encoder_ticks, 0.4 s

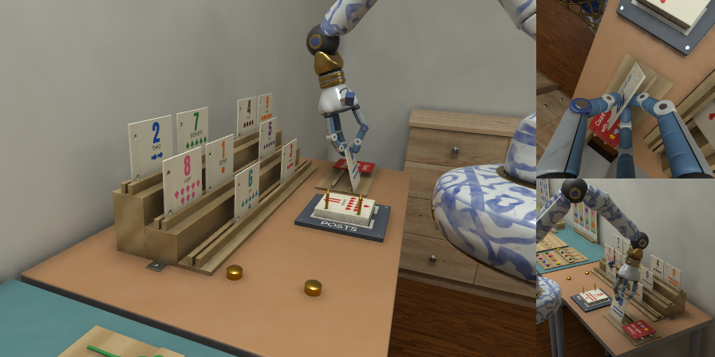R joints 29 37 7 100 -13 61 -15, 416 -187 94, -33 1 -94, 94 0 -33, 11, tips 0 -16 147, 9 6 147, -11 7 146. Torso joints 498. Base. Camera 277 701 301, 34 -89 -31, -93 -37 5
2373,2473,2128,3190,1905,2746,1882,11,0,-16,147,9,6,147,-11,7,146,498,0,0,2048

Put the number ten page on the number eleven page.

2370,2484,2128,3179,1904,2746,1885,28,0,-23,147,20,12,147,-20,12,146,498,0,0,2048
